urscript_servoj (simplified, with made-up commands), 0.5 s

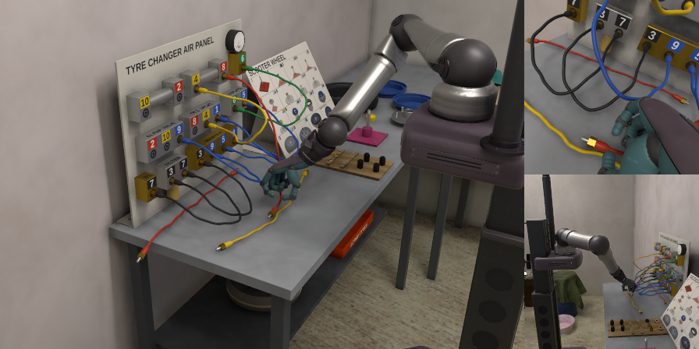R joints 52 91 47 114 12 -34 -63, 479 72 841, -1 32 -95, 100 5 0, 11, tips 17 28 107, 18 66 107, 7 43 74, -10 40 66, -21 39 60. Torso joints 840. Base. Camera -173 1310 1616, 44 -78 -45, -87 -50 1
servoj([0.9041, 1.5954, 0.8224, 1.9935, 0.2089, -0.5960, -1.1010])
rq_move(225)
set_thumb([0.017, 0.028, 0.107])
set_index([0.018, 0.066, 0.107])
set_middle([0.007, 0.043, 0.074])
set_ring([-0.010, 0.040, 0.066])
set_little([-0.021, 0.039, 0.060])
set_torso([0.840])
set_base([0.000, 0.000, 0.0000])

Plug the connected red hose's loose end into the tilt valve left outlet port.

servoj([0.9077, 1.6222, 0.8148, 1.9598, 0.1846, -0.5556, -1.1019])
set_thumb([0.018, 0.028, 0.106])
set_little([-0.021, 0.039, 0.059])
